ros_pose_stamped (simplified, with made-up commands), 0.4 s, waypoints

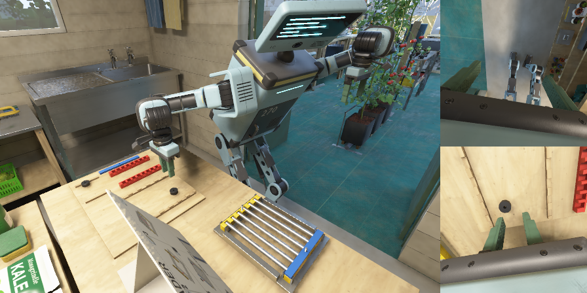R 128 -575 102, 0 0 -100, -99 -16 0, 32. L 352 175 275, 0 0 -100, 0 -100 0, 110. Base. Camera 782 -807 597, -70 50 -51, 59 81 -2
right_pose: {position: {x: 0.1280, y: -0.5752, z: 0.1025}, orientation: {x: -0.760, y: 0.650, z: 0.000, w: 0.002}}
right_gripper: {position: 0.0318}
left_pose: {position: {x: 0.3517, y: 0.1753, z: 0.2752}, orientation: {x: -1.000, y: -0.001, z: 0.002, w: 0.001}}
left_gripper: {position: 0.1100}
base: {forward: 0.0000, left: 0.0000, turn_left: 0.000}

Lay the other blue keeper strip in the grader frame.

right_pose: {position: {x: -0.0278, y: -0.6320, z: 0.1013}, orientation: {x: -0.758, y: 0.652, z: 0.000, w: -0.001}}
left_pose: {position: {x: 0.3517, y: 0.1753, z: 0.2751}, orientation: {x: -1.000, y: -0.001, z: 0.002, w: 0.001}}
base: {forward: 0.0000, left: 0.0001, turn_left: 0.000}
